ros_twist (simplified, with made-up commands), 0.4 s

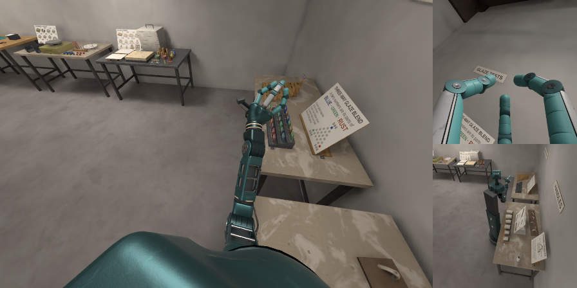R 620 228 497, 74 -12 66, -25 -96 11, 34, tips 0 -25 152, 22 13 152, -22 13 152. Base. Head 42 48. Camera 88 53 766, 50 45 -74, 67 -74 0

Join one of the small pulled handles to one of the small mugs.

twist: {linear: {x: 0.000, y: -0.002, z: 0.000}, angular: {x: 0.00, y: 0.00, z: 0.00}}
gripper: {position: 0.034}
thumb: {thumb_x: 0.000, thumb_y: 0.000, thumb_z: 0.000}
index: {index_x: 0.000, index_y: 0.000, index_z: 0.000}
middle: {middle_x: 0.000, middle_y: 0.000, middle_z: 0.000}
cmd_vel: {linear: {x: 0.054, y: -0.006}, angular: {z: -0.547}}
head: {pan: 0.00, tilt: 0.00}
